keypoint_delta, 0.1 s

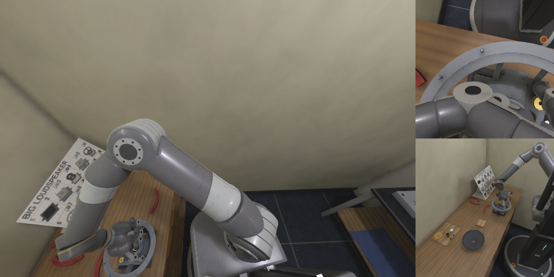R -294 782 83, 37 92 13, 21 5 -98, 22, tips 0 30 123, 30 -53 60, 0 75 182, -30 -54 58. Base. Camera 865, 0 75 66, 100 0 0

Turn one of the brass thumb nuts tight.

R496510499499500514505501486t500500499i500501500m500515496r500501500 B500500500
